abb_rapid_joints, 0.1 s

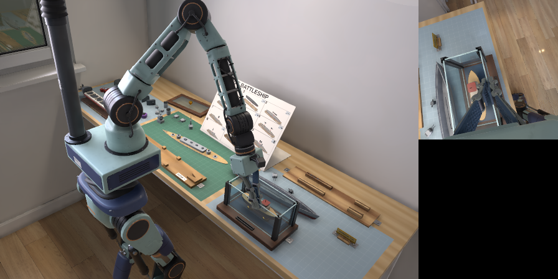R joints 16 38 -44 127 62 12 -19, 256 -414 118, 0 -39 -92, -100 0 0, 2. Torso joints 408. Base. Camera -480 -919 936, 59 59 -55, 73 -68 4
MoveAbsJ [15.7,38.0,-44.1,126.6,62.4,12.1,-19.0], vmax, fine, tool0;
g_MoveTo 2.1;
Set_torso [408.1];
Set_base [0.0,0.0,0.0];

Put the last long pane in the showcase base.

g_MoveTo 14.1;
